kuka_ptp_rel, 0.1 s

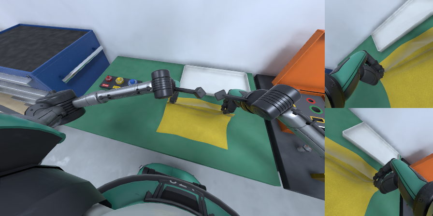R joints 34 50 -40 133 26 -88 56, 445 -153 72, 2 0 -100, 100 1 2, 0, tips 16 31 123, 24 44 123, 6 41 122, -10 43 56, -22 42 51. L joints 55 41 -64 129 25 -94 71, 440 71 71, 2 0 -100, -100 0 -2, 0, tips 16 -35 122, 23 -44 124, 5 -37 119, -10 -43 56, -22 -42 51. Torso joints 229. Base. Head 16 49. Camera 134 22 467, 52 18 -83, 27 -96 -4

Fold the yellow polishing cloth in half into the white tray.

R: PTP_REL {A1 0.14, A2 0.30, A3 0.62, A4 0.64, A5 0.03, A6 0.10, A7 0.17}
L: PTP_REL {A1 0.59, A2 -0.19, A3 0.48, A4 0.19, A5 0.30, A6 -0.64, A7 -0.29}
